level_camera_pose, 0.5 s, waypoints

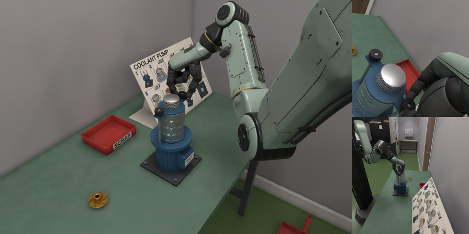R 27 414 718, 0 100 0, -99 0 15, 7, tips 20 38 148, 22 77 149, 8 52 79, -13 49 70. Camera 678, 1 58 82, 100 -1 0
R507603429500600500401500515007t500500500i500500500m500500500r500500500

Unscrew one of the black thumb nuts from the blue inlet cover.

R506603429500600500401500516014t500495499i499505500m500500502r500499502
